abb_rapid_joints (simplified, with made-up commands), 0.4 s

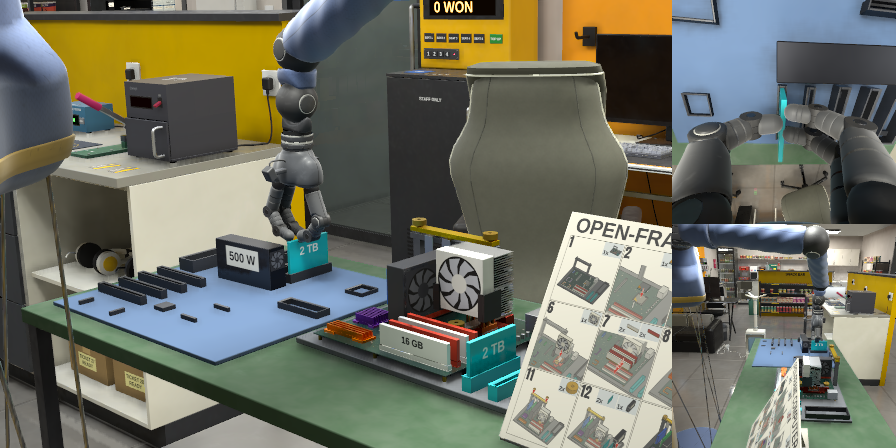R joints 86 35 -113 90 -61 -3 80, 803 -214 87, 3 5 -100, 43 90 6, 0, tips 0 -13 159, 15 10 160, -15 9 160. Torso joints 924. Base. Camera -961 -948 577, 91 34 -24, 34 -94 -4
MoveAbsJ [86.1,35.2,-113.0,90.2,-61.3,-3.3,80.0], v10, fine, tool0;
g_MoveTo 0.0;
Set_thumb [0.0,-13.0,158.6];
Set_index [15.2,9.5,160.2];
Set_middle [-15.2,9.5,160.3];
Set_torso [923.6];
Set_base [0.0,0.0,0.0];

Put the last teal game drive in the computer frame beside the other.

MoveAbsJ [88.3,35.6,-113.3,91.6,-62.2,-2.1,81.0], v80, fine, tool0;
Set_thumb [0.0,-7.1,155.3];
Set_index [15.2,4.8,157.9];
Set_middle [-15.2,4.9,157.9];
Set_torso [922.8];
